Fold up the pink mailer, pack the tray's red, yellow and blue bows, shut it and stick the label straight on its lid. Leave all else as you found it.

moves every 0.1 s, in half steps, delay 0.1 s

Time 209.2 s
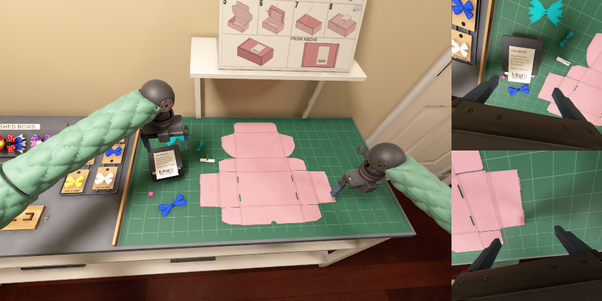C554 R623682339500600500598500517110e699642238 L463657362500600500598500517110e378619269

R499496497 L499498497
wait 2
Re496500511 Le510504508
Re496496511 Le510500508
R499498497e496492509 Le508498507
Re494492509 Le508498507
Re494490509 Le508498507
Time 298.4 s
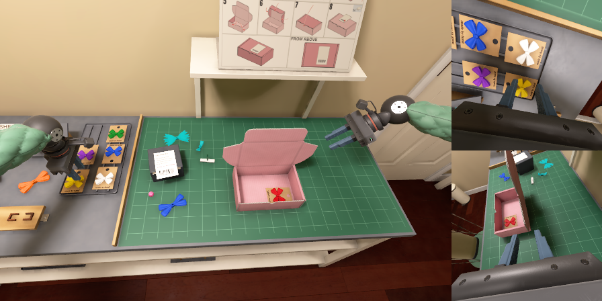C554 R601652371429570492493504600033e726583287 L381683349500600501507501400037e367579232

L474510501500500500500
hold
hold
L501496496
hold
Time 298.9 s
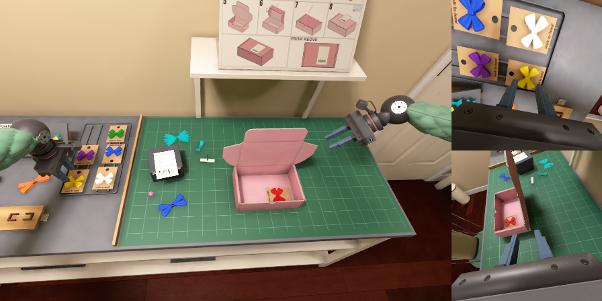C554 R601652371429570492493504600033e726583287 L375686349500600500506500400037e368579232

hold
L504496500
hold
L504496500
hold
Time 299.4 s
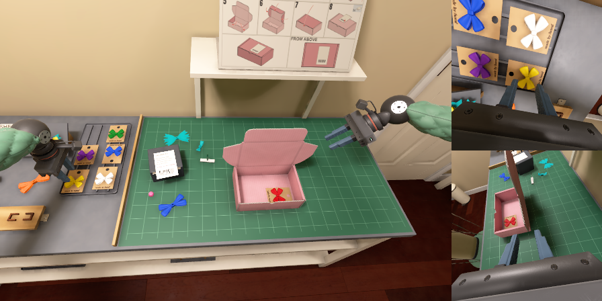C554 R601652371429570492493504600033e726583287 L375686350500600500506500400037e368579232

hold
hold
L500516494
L499538491
L500550494
L501546498
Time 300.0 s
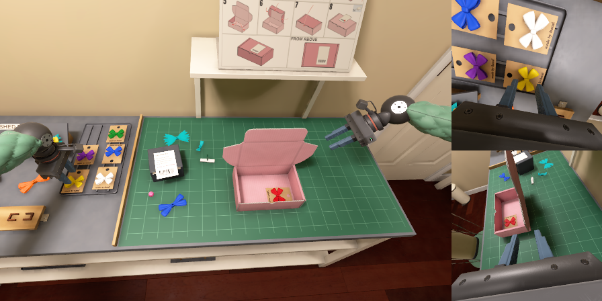C554 R601652371429570492493504600033e726583287 L375691349500600500506500400037e368582234

L503530499
L503512499
hold
L501496496
L501494496500498500497
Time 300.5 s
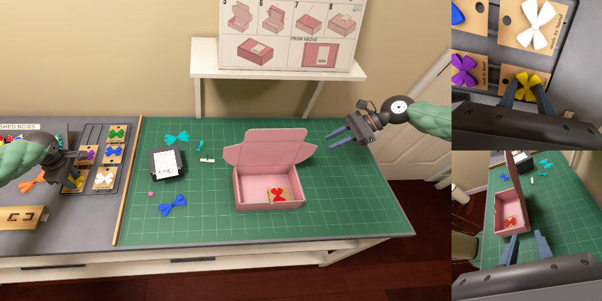C554 R601652371429570492493504600033e726583287 L375698349500600500506500400037e369584235

L501496498500500500496
hold
L503496499500500500497
hold
L501496498499500502497
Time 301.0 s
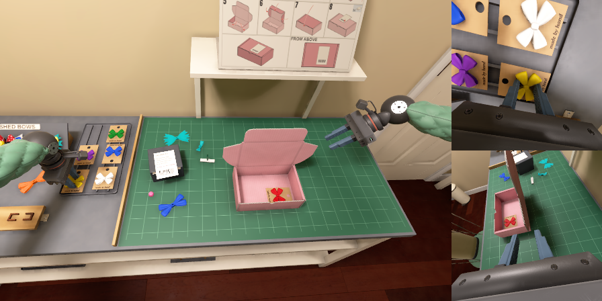C554 R601652371429570492493504600033e726583287 L375698349500600500507500400030e369584235

L501496498
L503496499502500501497
hold
L501496498500500500497
hold
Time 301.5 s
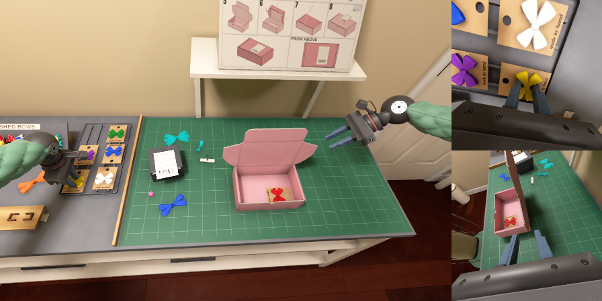C554 R601652371429570492493504600033e726583287 L375698349500600500507500400024e369584235

hold
L503496497500500500496
L501496496500500500509
L501494498
L501486498
L503472499
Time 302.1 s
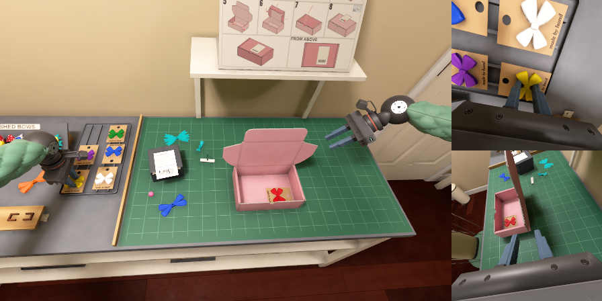C554 R601652371429570492493504600033e726583287 L375696349500600500507500400023e369584235

L503446499
L503430497
L501448496
L501476498
hold
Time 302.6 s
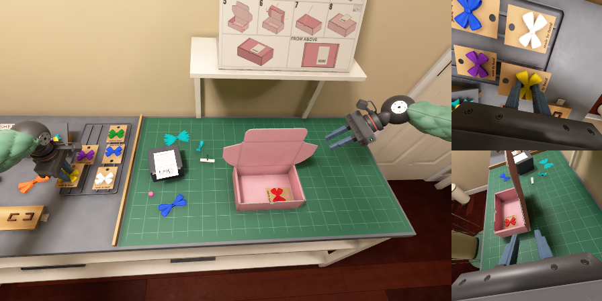C554 R601652371429570492493504600033e726583287 L375686348500600500507500400023e367580232

hold
L515480489
L534462479502498501500
L563448471502492501500
L592446467500484500500e496482494
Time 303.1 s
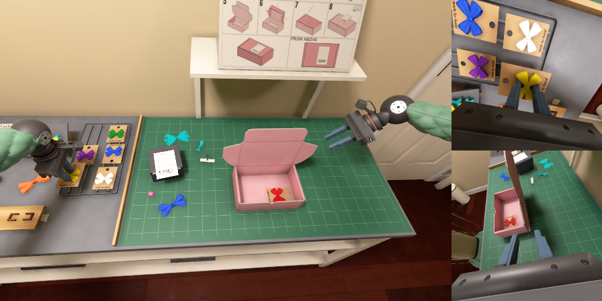C554 R601652371429570492493504600033e726583287 L384679344499600501511501401023e366577228

L613462473498470499500
L626482485499458497500
L633496490499452497500
L635498490500450500500
L637498489500448500500
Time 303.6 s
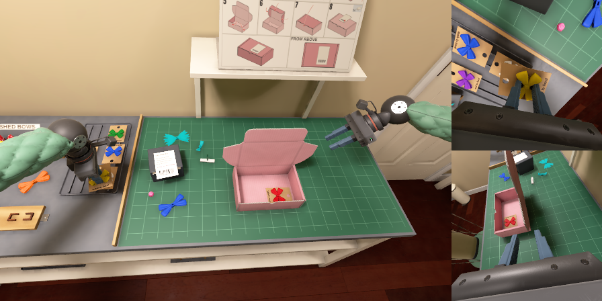C554 R601652371429570492493504600033e726583287 L414676341500600500544501410023e367578231

L638496487500448500500e519534555
L635496488501450498500
L635496490501450498500
L635498490500448500500
L638498487500448500500
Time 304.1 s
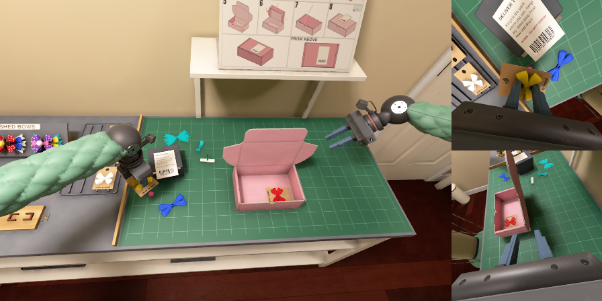C554 R601652371429570492493504600033e726583287 L454676339499600501583501444023e373588244

L637498489500448500500e544554575
L635498490501448498500e551554578
L639496490501448498500e562560584
L635498490500452500500e567564582
L637496496500462500500e574566585
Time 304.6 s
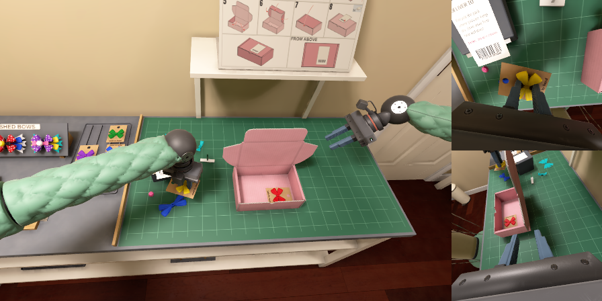C554 R601652371429570492493504600033e726583287 L486676337499600500598501482023e385602263

L633494500501474498500e581560585
L634494503501480498500e589556586
L635492507500484500500
L632492509500488500500
L631496506501488498500
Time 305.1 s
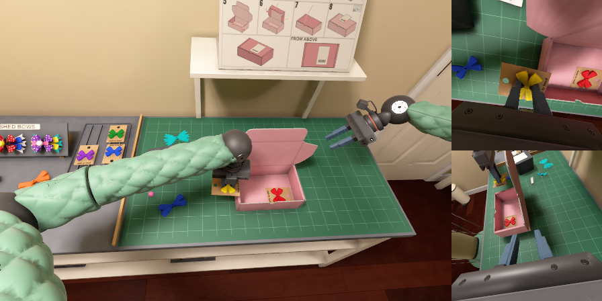C554 R601652371429570492493504600033e726583287 L522675339499600500600501500023e408616284

L618508505501488498500e599542565
L595528503500490500500
L559566504
L526596499501498498500
L503588499
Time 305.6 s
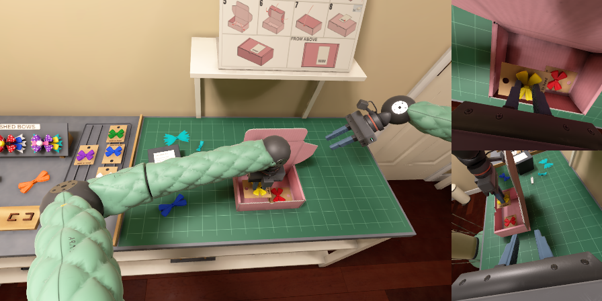C554 R601652371429570492493504600033e726583287 L544690341500600500600500508023e427628293

L494566498
L496546499502500501500e511514498
L499530497
L500514500
L499508497500500500510
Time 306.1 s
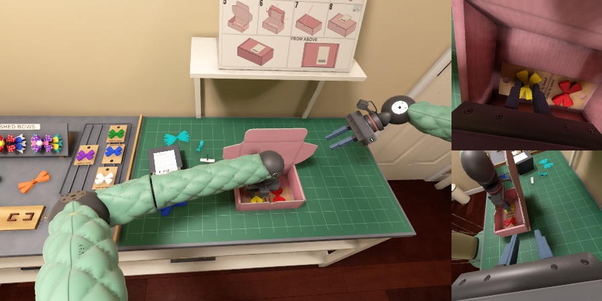C554 R602652371429570492493504600033e726583287 L543699341499600500600501508024e428632291

L499504497500500500508
hold
hold
hold
hold
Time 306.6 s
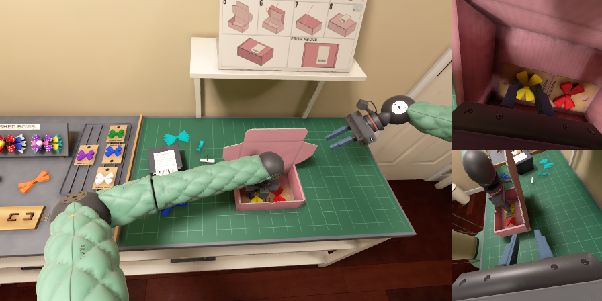C554 R601652371429570492493504600033e726583287 L543700341499600500600501508032e428632291

hold
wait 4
L494498498
hold
hold
hold
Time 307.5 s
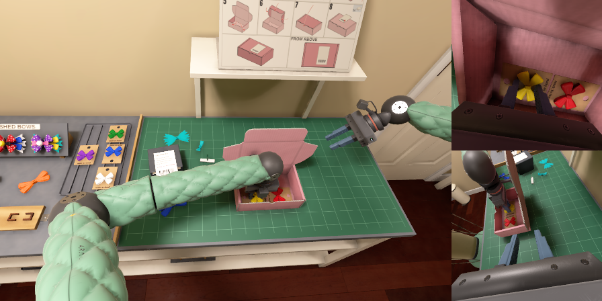C554 R601652371429570492493504600033e726583287 L543700341499600500600501508032e428632290

L499476497500500500504
L499454497
L498444499
L498440499
L493420497e493468519
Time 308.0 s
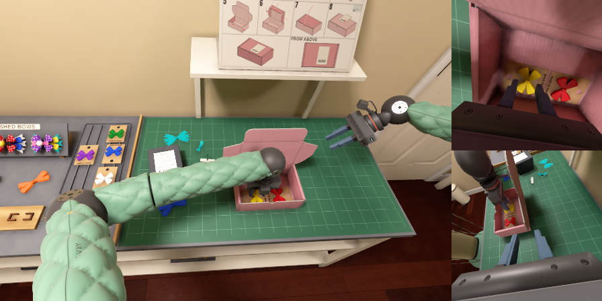C554 R601652371429570492493504600033e726583287 L543692341499600500600501508036e426629292

L480404496500504500500e480456518
L448422495500508500500
L416456491500514500500
L386482490500518500500
L370496488498520499500
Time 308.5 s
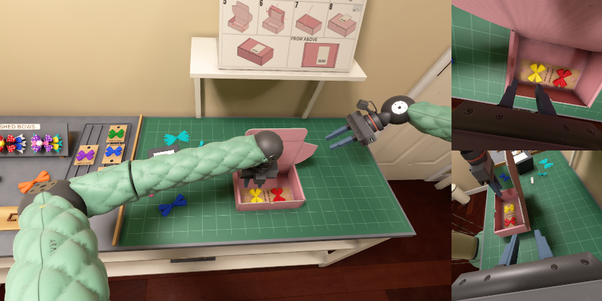C554 R601652371429570492493504600033e726583287 L527674339499600501600501498036e411618287

L368504487498520499500e410452433
L368504491500520500500e417448433
L370502503500526500500e426448437
L373502517500534500500e437452441
L378502538500542500500e454454458
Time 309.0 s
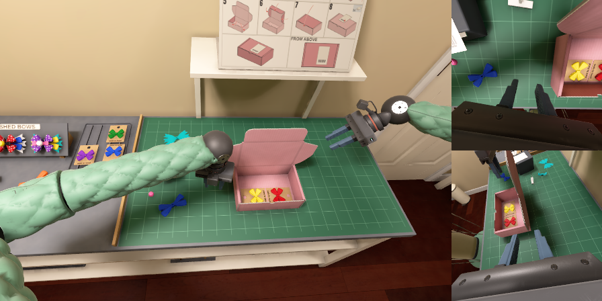C554 R601652371429570492493504600033e726583287 L492676339500600500597500475036e389604268

L385502552499550502500
L384502562499554502500
L385498563500554500500
L385498563500554500500
L388498561502554501500
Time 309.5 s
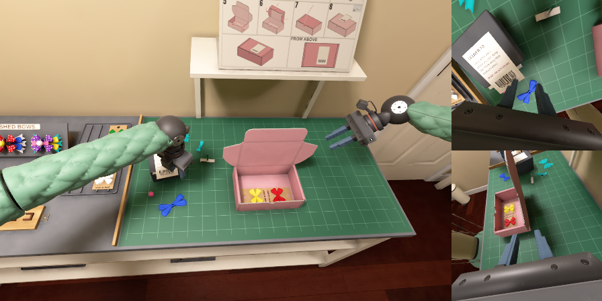C554 R601652371429570492493504600033e726583287 L465677353500600500578500438036e381594260

L383500564502556501500e495478502
L386500561502556501500e500482511
L385500563502556501500e504486517
L388500561501554503500e508496518
L385500563501552503500e512500524
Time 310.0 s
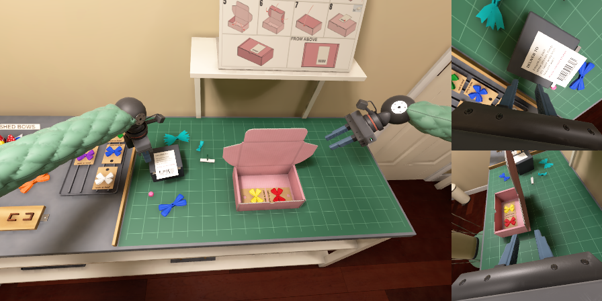C554 R601652371429570492493504600033e726583287 L431677371500600500534500406036e379589260

L387506559500550500500e516504530
L390518551500536500500
L398530542501522503500
L418530528501510503500
L443524519
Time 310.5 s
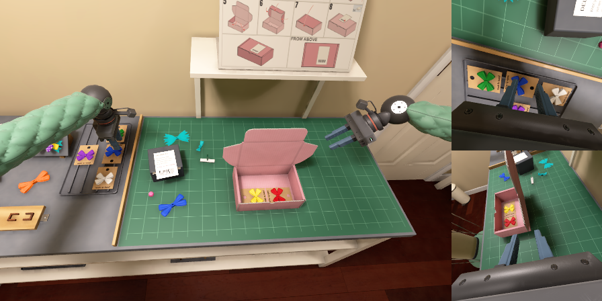C554 R601652371429570492493504600033e726583287 L405683384500600500507500400036e382590264

L476512508
L496502500
hold
hold
hold
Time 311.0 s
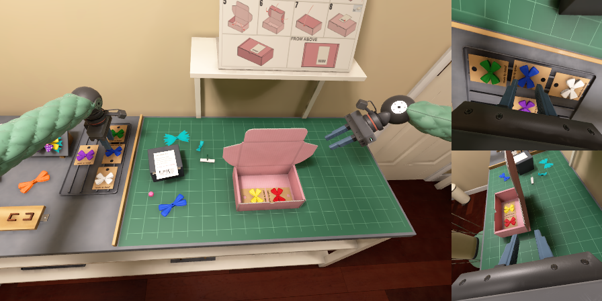C554 R601652371429570492493504600033e726583287 L400685385500600500507500400036e382591265

L503496499
L505496498
L507494498
hold
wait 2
L500520496
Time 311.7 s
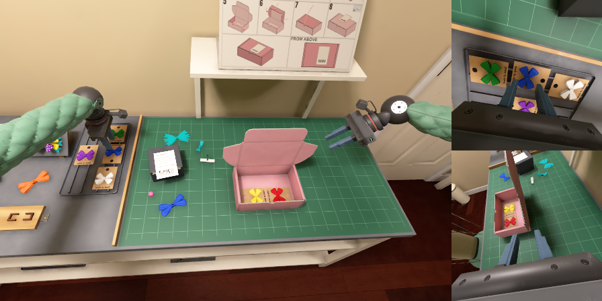C554 R601652371429570492493504600033e726583287 L401685385500600500507500400036e382591265

L498542493
L500552494
L501544498
L501530498e520518521
L501512498e516510519
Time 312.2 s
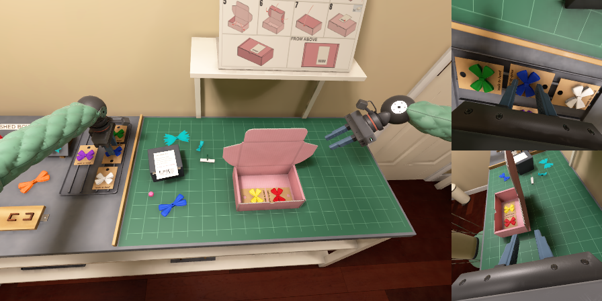C554 R601652371429570492493504600033e726583287 L400697385500600500507500400036e385596266

L503500499e513506516
hold
L501496498
L501496498500500500497
hold
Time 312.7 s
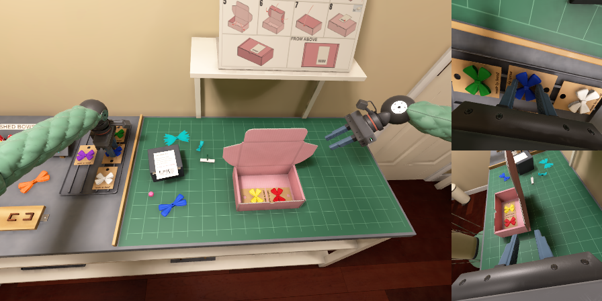C554 R601652371429570492493504600033e726583287 L400697385500600500507500400036e385596267

L501496498500500500497
hold
L503496499500500500497
hold
L501496498502500501497
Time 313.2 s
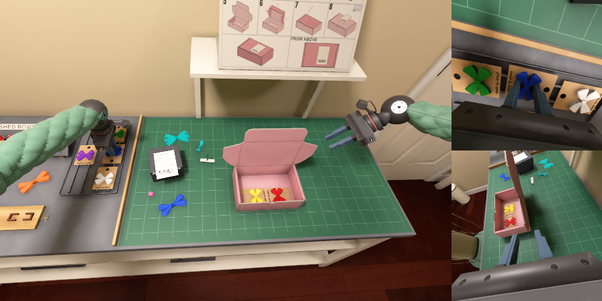C554 R601652371429570492493504600033e726583287 L400698385500600500507500400027e385596267

hold
L501496496500498500497
hold
L503496499500500500500
L501496498500502500496
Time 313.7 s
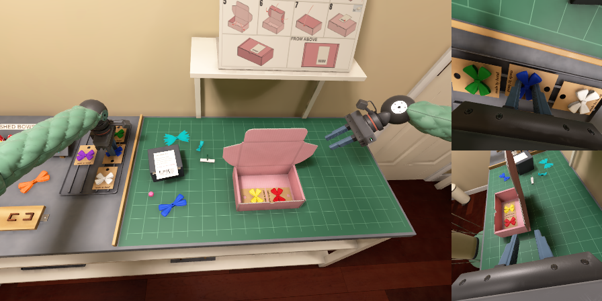C554 R601652371429570492493504600033e726583287 L400697385500600500507500400023e385596266

L501494498500500500509
L501486498
L503474499
L501446498
L501428496
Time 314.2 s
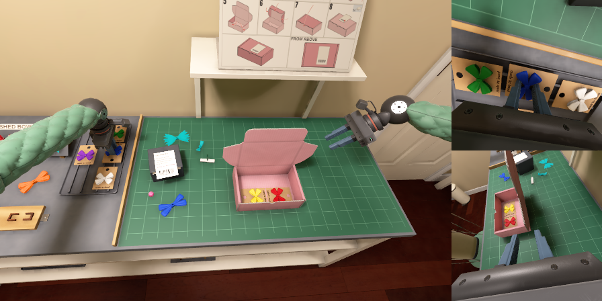C554 R601652371429570492493504600033e726583287 L400694385500600500507500400023e384594265

L501444498
hold
L503496499
hold
hold
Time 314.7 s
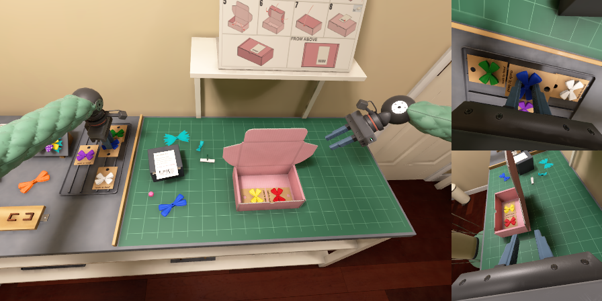C554 R601652371429570492493504600033e726583287 L400686385500600500507500400023e382591264

hold
hold
L501494496
hold
L501496498
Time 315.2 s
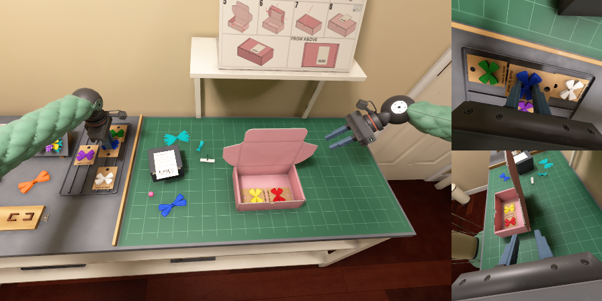C554 R601652371429570492493504600033e726583287 L400686385500600500507500400023e382591264

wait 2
L515478489
L535460477
L562446462500490500500e490482492
L587448448500478500500e489482489
L608464439500462500500
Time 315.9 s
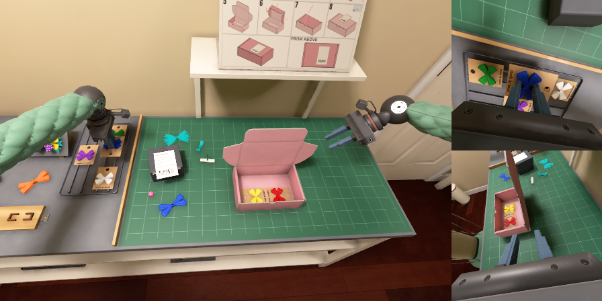C554 R601652371429570492493504600033e726583286 L412677378499600501515501401023e378587259

L620482435498448499500
L627496434499442497500
L624500435501440498500
L625500433500438500500e512522513
L626498431498438499500e517524522
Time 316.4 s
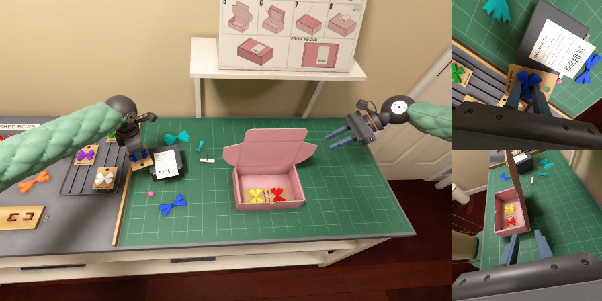C554 R601652371429570492493504600033e726583287 L444675361499600501561501421023e378589257

L626498431499438497500e522530526
L624498435501440498500e526538527
L625498433500440500500e530542533
L624498435500440500500e533544536
L622498440499442497500e540548541
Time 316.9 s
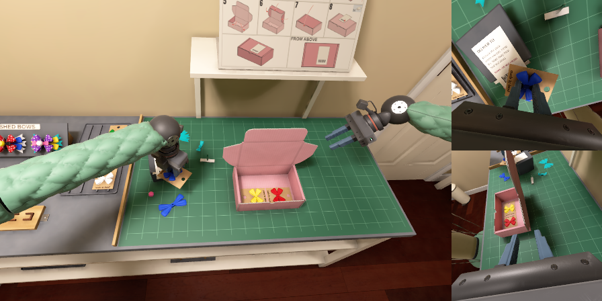C554 R601652371429570492493504600033e726583287 L476675344499600501594501465023e383597262

L625498448499448497500e552554553
L633496468500462500500e567558569
L635496488500474500500e584558582
L637496502500484500500e593556586
L637494506500488500500e599552586
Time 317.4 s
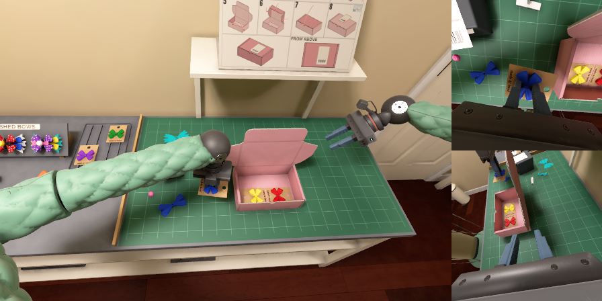C554 R601652371429570492493504600033e726583287 L511675338499600500600501496023e400611279

L639492507501488498500e608548585
L637494506501488498500
L630500508501490498500
L617512507501490498500
L580548503e581540529
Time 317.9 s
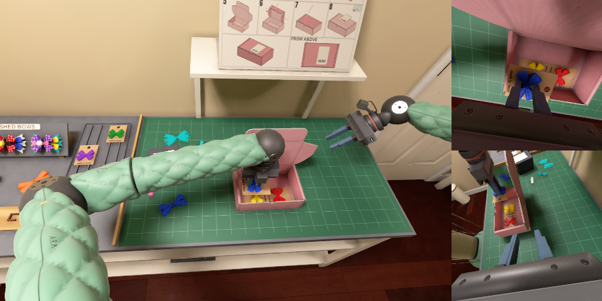C554 R602652371429570492493504600033e726583287 L543675341500600500600500505023e428623297

L543582500502496501500e551538507
L513586499
L500564500
L496546499
L497530497
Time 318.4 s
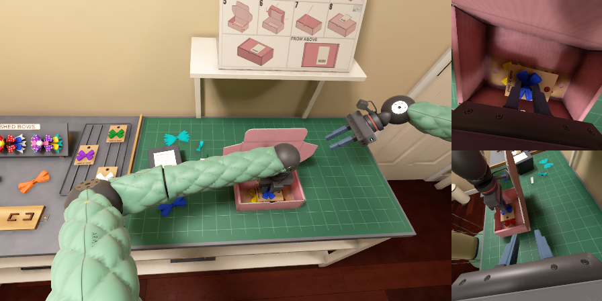C554 R601652371429570492493504600033e726583287 L552693341499600500600501508023e434631296

L499516497
L498508499500500500510
L498502499500500500509
hold
hold
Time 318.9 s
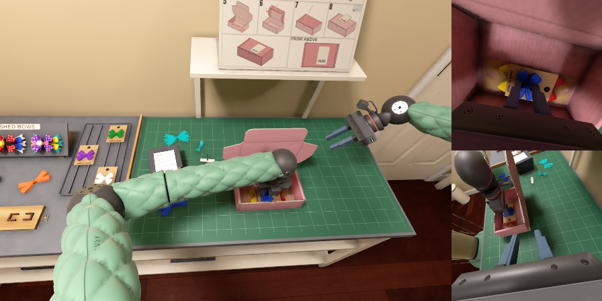C554 R602652371429570492493504600033e726583287 L552697341499600500600501508032e435632296

hold
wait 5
L496498499
hold
L496498499
hold
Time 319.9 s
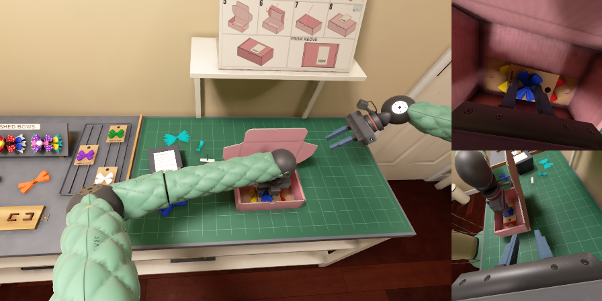C554 R601652371429570492493504600033e726583287 L552697341499600501600501508032e435632295

hold
L499476497500500500504
L499456497
L498444499
L497444497e498478516
L488428497501504498500e487468516
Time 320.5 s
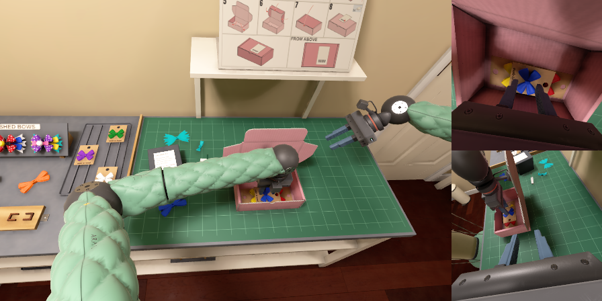C554 R601652371429570492493504600033e726583287 L552689341499600501600501508036e433628297

L475412497501508496500e472460511
L445424493507518494500e442456488
L414446490510528491500e409454462
L390464489511536487500e389452437
L383470493514540486497e386450423
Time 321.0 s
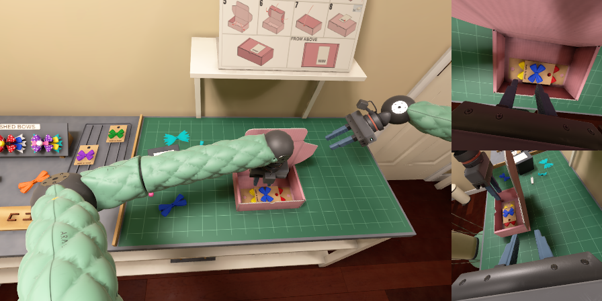C554 R601652371429570492493504600033e726583287 L538672340505600506600495492036e414616290

L385470502519550484500e387442415
L394466514524558482500e393436411
L406460526527566480500
L417458530530568479500e420430424
L436462537528566477500e443440443
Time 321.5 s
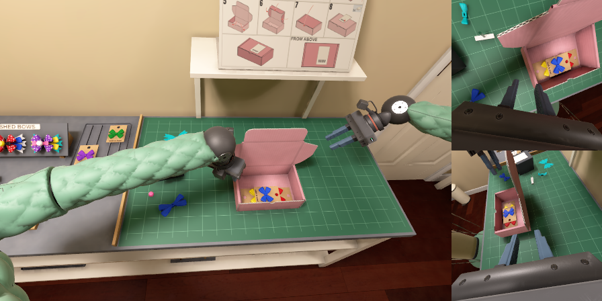C554 R601652371429570492493504600033e726583287 L511663343527595517581488443033e386599267

L455466543525562473500
L469470546524560473500
L483476549522558472500
L494476554522558472500
L502478550520552471500
